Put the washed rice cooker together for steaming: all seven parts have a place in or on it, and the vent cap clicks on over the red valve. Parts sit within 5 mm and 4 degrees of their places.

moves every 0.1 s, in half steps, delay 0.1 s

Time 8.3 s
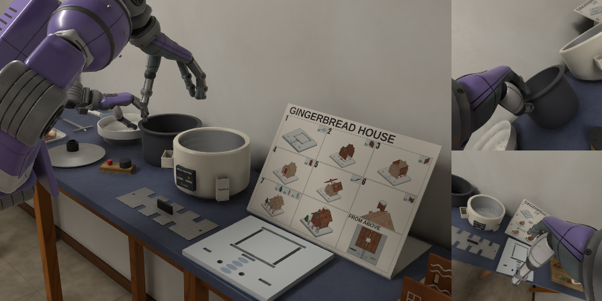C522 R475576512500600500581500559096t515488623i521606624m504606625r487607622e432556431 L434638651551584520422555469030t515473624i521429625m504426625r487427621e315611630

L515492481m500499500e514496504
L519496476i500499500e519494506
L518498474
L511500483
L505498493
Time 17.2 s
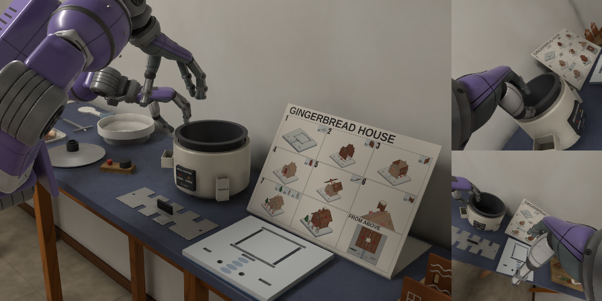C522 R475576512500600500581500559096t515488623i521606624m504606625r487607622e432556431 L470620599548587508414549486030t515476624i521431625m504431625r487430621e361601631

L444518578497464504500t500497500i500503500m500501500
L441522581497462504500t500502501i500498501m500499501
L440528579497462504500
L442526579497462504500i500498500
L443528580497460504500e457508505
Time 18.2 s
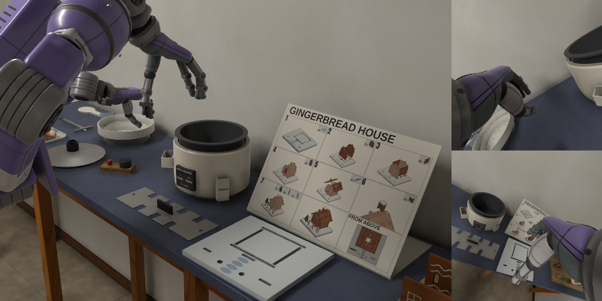C522 R475576512500600500581500559096t515488623i521606624m504606625r487607622e432555431 L439631638531590530438543434028t515475625i521432625m504431626r487431621e338605634

L443532580497460504500
L446530577497462504500
L444534578497462504500e477504499
L445532579499462503500e481502499
L446532577499462503500
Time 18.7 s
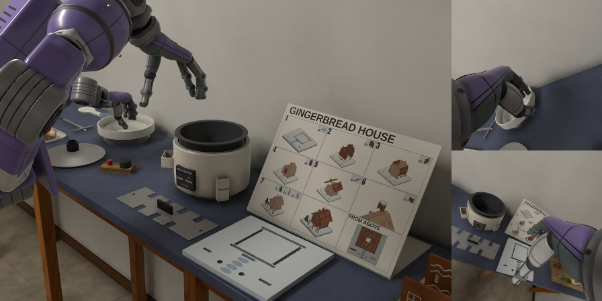C522 R475576512500600500581500559096t515488623i521606624m504606625r487607622e432555431 L424639658517592535463539416028t515475625i521432625m504431626r487431621e331608633

L452528567497468504500
L461524555497474504500
L473516539498482501500
L487508518500490500500
hold
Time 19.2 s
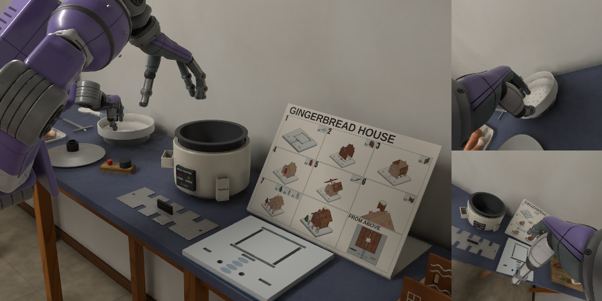C522 R475576512500600500581500559096t515488623i521606624m504606625r487607622e432556431 L412646673506593537485537408028t515475625i521432625m504431626r487431621e329610633

hold
hold
L500508500
L500520500
L498536501
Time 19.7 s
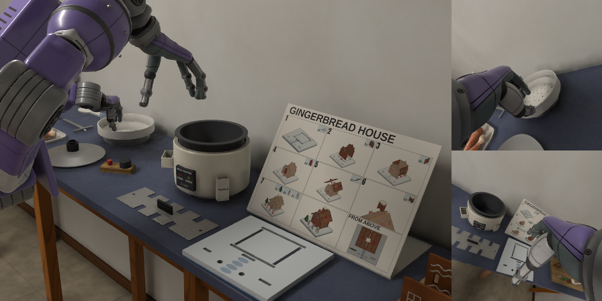C522 R475576512500600500581500559096t515488623i521606624m504606625r487607622e432556431 L411647674505593537486537408028t515475625i521432625m504431626r487431621e329610633

L497546499t500496500i500503500m500504500r500502500
L497542499t500494500i500505500m500506500r500504500
L499530498t500494500i500505500m500506500r500504500
L500514500t500495500i500505500m500506500r500504500
Lt500495500i500505500m500506500r500504500
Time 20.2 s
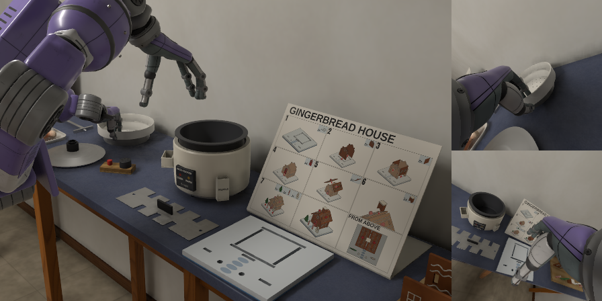C522 R475576512500600500581500559096t515488623i521606624m504606625r487607622e432556431 L411656674505593537486537408017t515469625i521437625m504437626r487435621e329613633

Lt500495500i500505500m500506500r500504500
L500500500t500494500i500506500m500506500r500504500
Lt500494500i500506500m500506500r500504500
Lt500494500i500506500m500506500r500505500
Lt500498499m500502499r501500500
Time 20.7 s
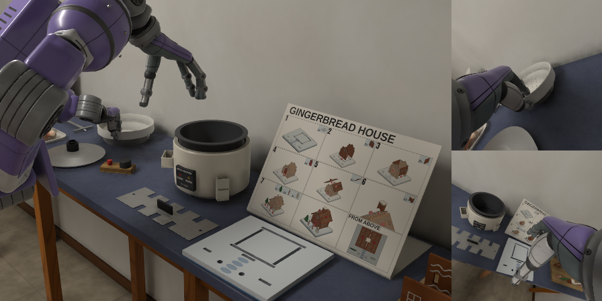C522 R475576512500600500581500559096t515488623i521606624m504606625r487607622e432556431 L411656674505593537486537408002t515463625i521445626m504445627r487440622e329613633

Lt501482493i499509496m500506496r500502499
L500500500t504467483i499517491m501510494r501504498
L500486500502502499500t506458475i498522487m501513492r500505498
L502468499502506499500t504466482i497519491m501511494e493486499
L505448493500512500500t501472486i494516492m500510495r500503499e486480499
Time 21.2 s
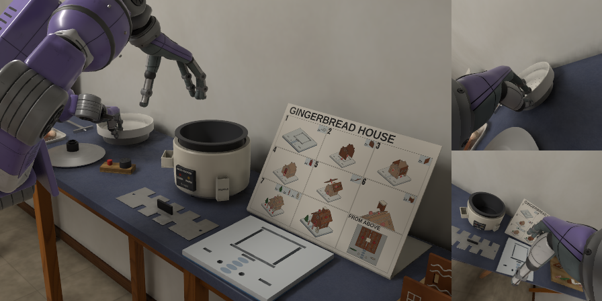C522 R475576512500600500581500559096t515488623i521606624m504606625r487607622e432556431 L411655674506593537485538409000t517459624i524446625m505447626r488442621e329613633

L509432486500520500500e483474498
L518422470500526500500t503470484i500522489m500511494r500502500
L528418455500530500500t503468482i503524488m500511494r500502499
L540418443501534502500t504464478i503526486m500512493r500503499
L545426435503534501500t502464478
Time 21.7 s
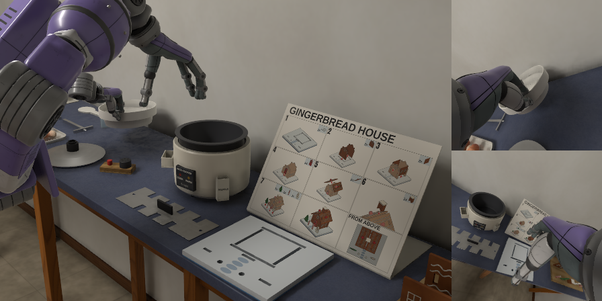C522 R475576512500600500581500559096t515488623i521606624m504606625r487607622e432556431 L416637667513593535467537413000t517458623i520445625m504447625r488444620e325607632

L550432428502536499500
L553440424500536500500t502465479r501503499
L554446423500534500500e532476501
L557448420500534500500e537470501
L557454420500534500500
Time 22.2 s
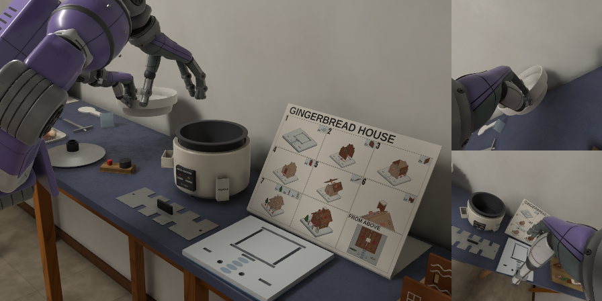C522 R475576512500600500581500559096t515488623i521606624m504606625r487607622e432556431 L430621648523593530442538428000t518457623i520444625m502448625r488446620e331603633

L557460420500534500500t500466479i499527486
L559458416499534498500
L559460416499534498500
L559462416500534500500e552478495
L559466416500534500500e554476491
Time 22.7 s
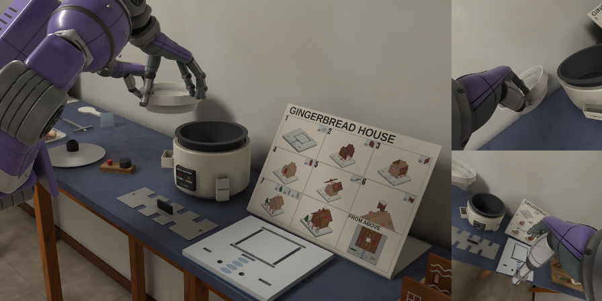C522 R475576512500600500581500559096t515488623i521606624m504606625r487607622e432556431 L446610627531593521423537448000t518457623i521444626m502448625r488446620e344597633

L560470413500536500500e557476488
L559474416500534500500t499466480m503513493
L561480415499534498500
L559492419499532498500
L551510430499530498500
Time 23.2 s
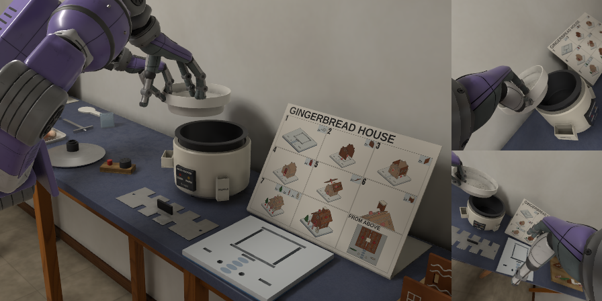C522 R475576512500600500581500559096t515488623i521606624m504606625r487607622e432556431 L462604605535593511411537474000t517457623i521444626m502448625r488446620e359592630

L539522445499524498500e534510491
L523530467499518498500t498466480m503513492r500503499e516510496
L511530483500512500500e505516502
L503520496500506500500t497466481m501512493e496512505
Lm497510494e495504503
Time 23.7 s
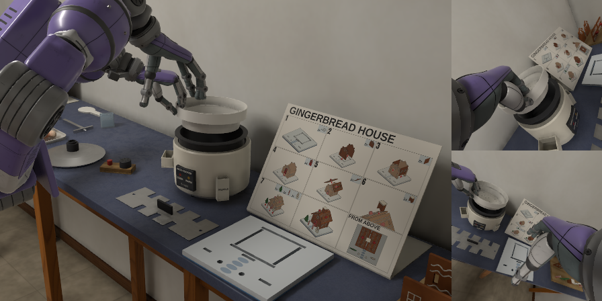C522 R475576512500600500581500559096t515488623i521606624m504606625r487607622e432556431 L469610595536593504407536489000t518458623i521445625m508448625r488446620e367594629

hold
Lt497466480m502512493r501504498
L500496500501500497500
hold
Lm497511494
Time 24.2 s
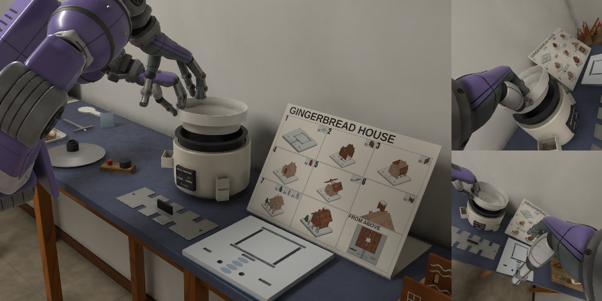C522 R475576512500600500581500559096t515488623i521606624m504606625r487607622e432556432 L469610595537593504408537489000t517458623i521445625m508447625r488445620e367595629

hold
L499502498
L499508494504500495500
L498516488507498492500
L498526488
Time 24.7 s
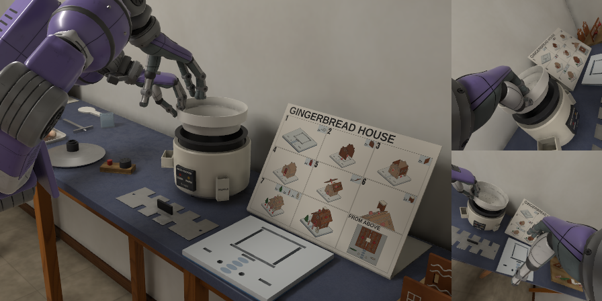C522 R475576512500600500581500559096t515488623i521606624m504606625r487607622e432556432 L469611594538592506408539490000t517458623i521445626m505447625r488445620e367595629

L499536494
L500540500t496467481m500512493
L500538500
L500528500
L500520500
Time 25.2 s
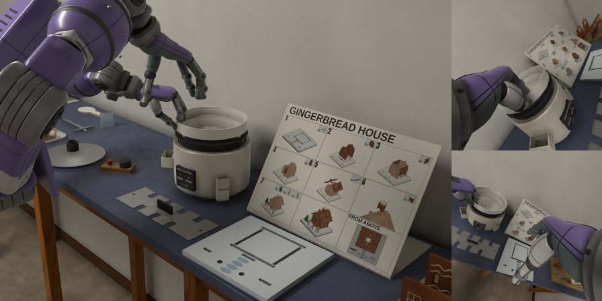C522 R475576512500600500581500559096t515488623i521606624m504606625r487607622e432556432 L469620593540591507409540490000t516458623i521445626m503447625r488445620e367600630

L500510500
hold
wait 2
Lt497482492i499514494m501507497r500502499
L500496500t500501500i500501500m500501500r500501500
Li500499500m500499500r500499500
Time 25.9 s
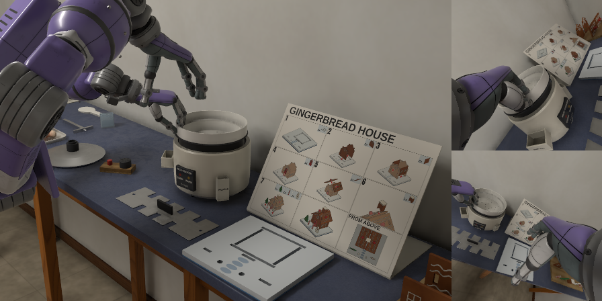C522 R475576512500600500581500559096t515488623i521606624m504606625r487607622e432556432 L469622593540591507409540490000t516458623i521444626m503447625r488445620e366602630

L500496500t500501500i500498500m500498500r500498500
Lt499501499i500498499m500498499r500497500
L500496500t499502499i500498499m500497499r500497500
L500486500t499509500i500492500m500490500r500494500
L500470500t499512501i500491500m500490500r500490501
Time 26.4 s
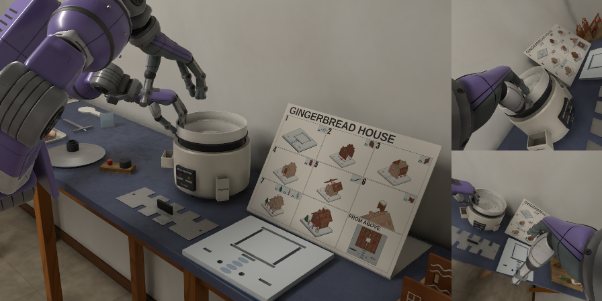C522 R475576512500600500581500559096t515488623i521606624m504606625r487607622e432556432 L469621593540591507409541490003t517462623i521441625m503445625r488442620e367601630

L496452497t499509501i500494500m501492500r500492501e498468496
L492442493r500496501
L485446490
L484462488
L489478492
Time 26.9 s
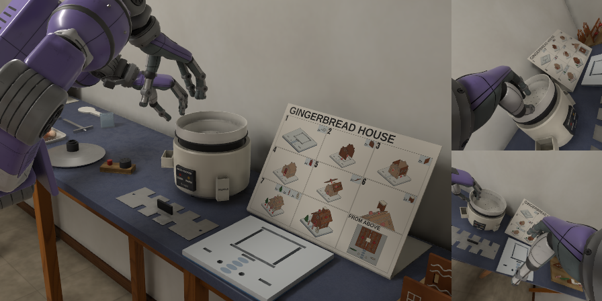C522 R475576512500600500581500559096t515488623i521606624m504606625r487607622e432555431 L468610592540591507409541490023t515472624i521433625m504434625r488433622e366595629

hold
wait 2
Lt500501501i500498501
Lt499509502i501489503m501493502r500505497
Lt499523502i502477502m501480503r501519485
Lt500533499i502468498m502469501r502528464
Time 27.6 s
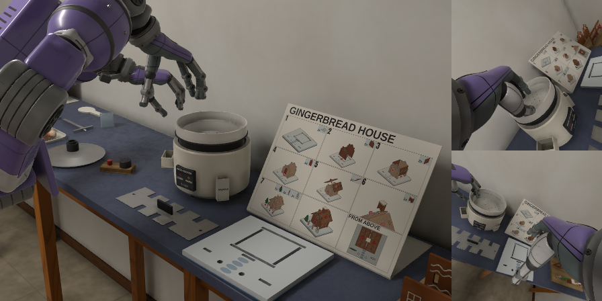C522 R475576512500600500581500559096t515488623i521606624m504606625r487607622e432555431 L466607591540591507409541490034t515478626i521426628m504430626r488437620e366593629

Lt501530497i502475497m502469498r502520454
Li501484496m502479497r501506466
L500498500i501493498r500498482
Lt500503499i500497499r500499492
hold
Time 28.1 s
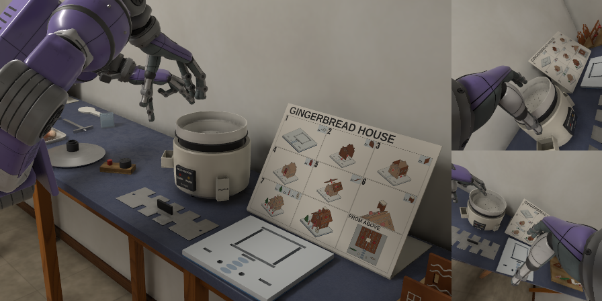C522 R475576512500600500581500559096t515488623i521606624m504606625r487607622e432555431 L466607591540591507409541490096t515511623i524394624m507395625r490459569e366593629

L492504506501500502500t500495501i500511501m500506500
L479510516499498503500t500489501i500516501m500512500
L460520531498496505500t500485501i500514501m500513500
L440528545498494508500t499487500i500512500m500512500
L426534557497494511500t499488500i500506500m500512500
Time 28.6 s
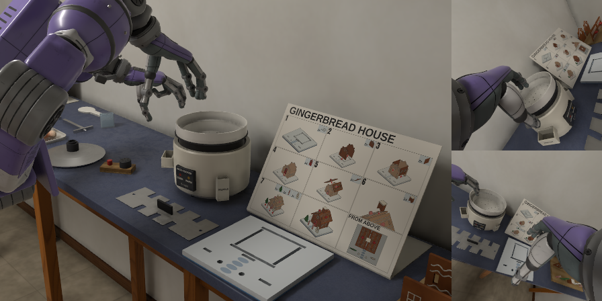C522 R475576512500600500581500559096t515488623i521606624m504606625r487607622e432556431 L461610595537592508408538488076t516499624i524410625m507407625r490460566e362595630

L419538561497494511500t500494500i500505500m500505500e409518517
L416540563496492514500t500495500i500503500m500505500e403518513
L414540564496492514500t500496500i500503500m500502500e399518506
L415538566496492514500t501485499i500507500m500507499r500500498e400516499
L413542567496492514500t500497500i500502500m500501500r500500499
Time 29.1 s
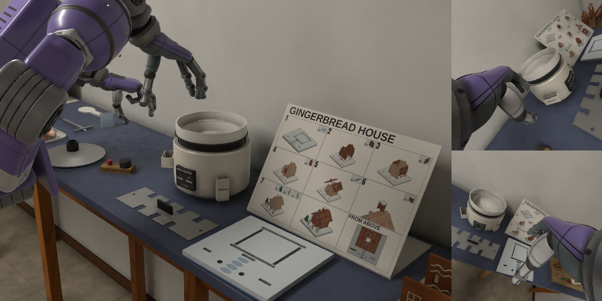C522 R475576512500600500581500559096t515488623i521606624m504606625r487607622e432555431 L439620611528596507406528481056t515489624i524418625m506416625r490460566e339600634

L415540566496494514500t500503500i500499500r500500501
L415540566496494514500m500498501r500500501
L417540565498492513500t500504500
L413542567498492513500
L413542567496492514500
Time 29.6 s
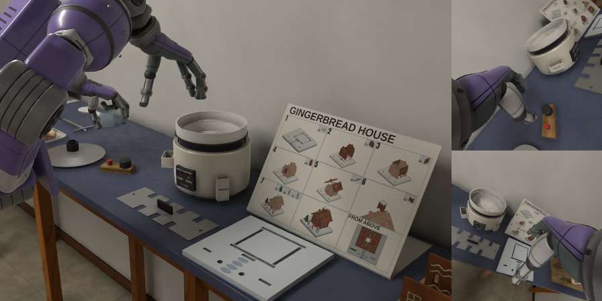C522 R475576512500600500581500559096t515488623i521606624m504606625r487607622e432556431 L416630627517598505405518474056t515489624i524418625m507417625r490460566e314605629

L415540566495492512500
L415540566498492513500
L415540566498492513500
L419538564498492513500
L424538561497494511500e461506473
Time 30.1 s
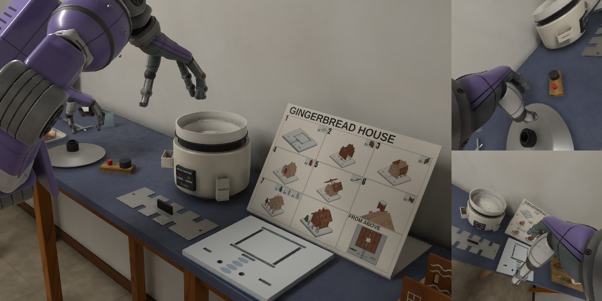C522 R475576512500600500581500559096t515488623i521606624m504606625r487607622e432556431 L393641643506600502406507467056t515489624i524418625m507417626r490460566e297607620

L434532551497494511500e472508481
L452522537498496508500
L469512523
hold
L498502501
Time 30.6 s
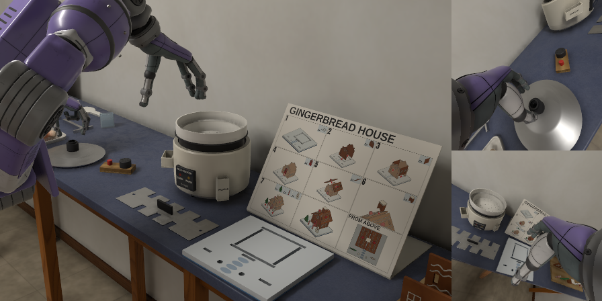C522 R475576512500600500581500559096t515488623i521606624m504606625r487607622e432556431 L380647653500600500407500464056t515489624i524418625m507417626r490460566e290608615

hold
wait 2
L500508500
L500520500500498500500
L500536500
L500548500t500496500i500503500m500503500
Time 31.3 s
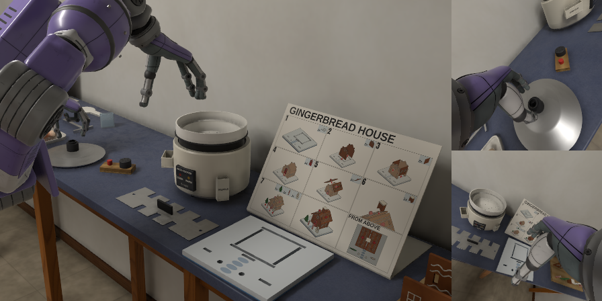C522 R475576512500600500581500559096t515488623i521606624m504606625r487607622e432556431 L380649653500600500407500464056t515489624i524418625m507417626r490460566e290608614

L500546500t500494500i500505500m500505500
L500534500i500505500m500505500
L500516500t500496500i500505500m500505500
L500506500t500496500i500505500m500506500
Li500505500m500506500
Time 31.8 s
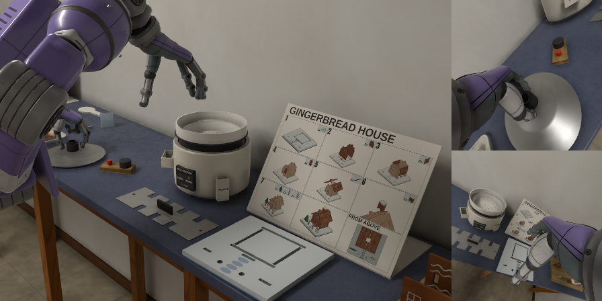C522 R475576512500600500581500559096t515488623i521606624m504606625r487607622e432556431 L380658653500600500407500463045t515483624i524423625m506423626r490460566e289608614

Lt500496500i500505500m500506500
Lt500496500i500505500m500506500
Lt500496500i500505500m500501500
L500498500t500501500i500502500
L502480499t501485497i499507498m500508497r500500499
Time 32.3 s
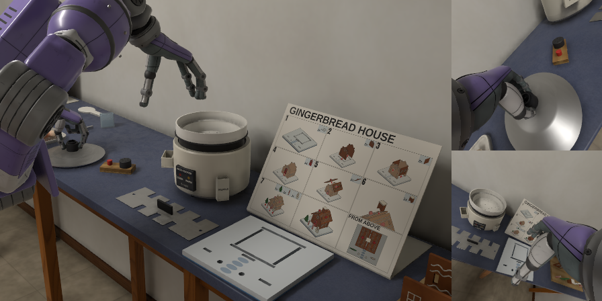C522 R475576512500600500581500559096t515488623i521606624m504606625r487607622e432556431 L380658653500600500407500463034t515479625i524430626m506430626r490460566e289608614

L504458498t503470491i498514496m499516494r500500497
L512430496t502472492i499512497m499514495
L522410490i499512497m499514495r500500497
L540400481t502469489i498514495m500516493r500500497
L554402473t503465487i498516495m500518493
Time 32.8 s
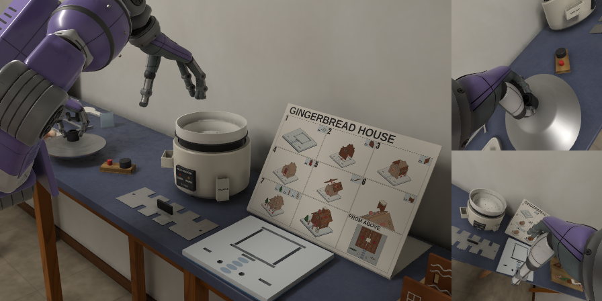C522 R475576512500600500581500559096t515488623i521606624m504606625r487607622e432556431 L382645652500600500407500463030t516477624i524432625m506431625r490460563e291607616

L569408468t504462484i498518494m499520492r500500497
L580418462t504460483i498519494m499521491r500499497
L588428457e593478543
L590436456r500499498e596470535
L595442454e600466530
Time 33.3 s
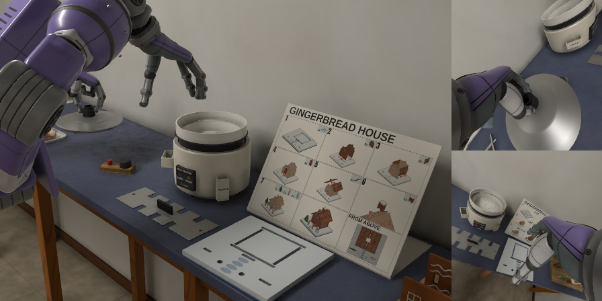C522 R475576512500600500581500559096t515488623i521606624m504606625r487607622e432555431 L400623644500600500407500463029t516476624i525432625m507431625r490459558e309604627

L597450453r500499498e605468523
L601454451e608464515
L601458451
L599464452
L602466450
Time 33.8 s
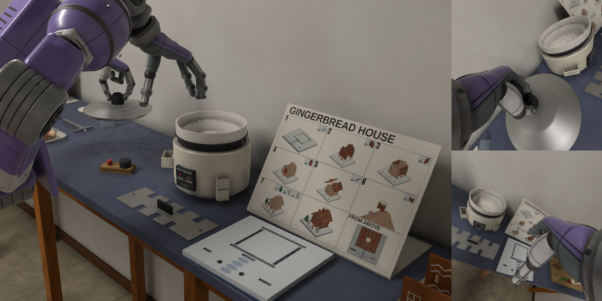C522 R475576512500600500581500559096t515488623i521606624m504606625r487607622e432555431 L425610632500600500407500463029t516476624i525432625m507431625r490458556e336595633

L602468450
L604468449e605464471
L602472450e598464463
L602474450e596466455
L604476449
